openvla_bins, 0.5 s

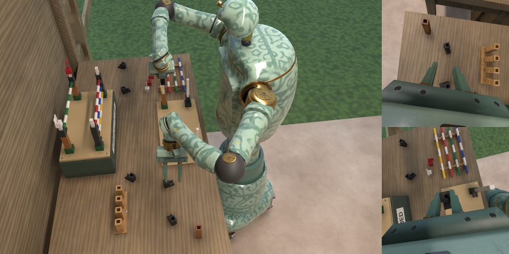R -134 -238 1533, -6 22 97, 99 -9 8, 22. L -67 190 1226, 0 95 30, -100 0 1, 38. Base. Camera 1188, 0 -67 -74

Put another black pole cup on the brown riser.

128 132 133 128 128 128 31 128 128 128 128 128 128 89 128 128 128
